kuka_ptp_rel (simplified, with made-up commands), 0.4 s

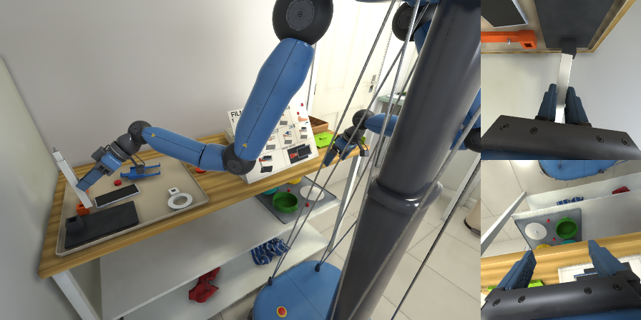R joints -6 -49 137 -2 -68 6, 226 -208 42, 35 0 -94, 0 100 0, 94. L joints 43 16 89 -44 -67 40, 400 713 151, -3 84 -53, -98 7 18, 19. Torso joints 780. Base. Camera -307 584 538, 75 -44 -50, -51 -86 -1

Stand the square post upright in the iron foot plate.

R: PTP_REL {A1 0.06, A2 0.06, A3 -0.02, A4 0.03, A5 -0.05, A6 -0.07}
L: PTP_REL {A1 4.30, A2 -1.03, A3 -4.05, A4 -5.31, A5 11.95, A6 13.62}
L: GRIP(0.4)
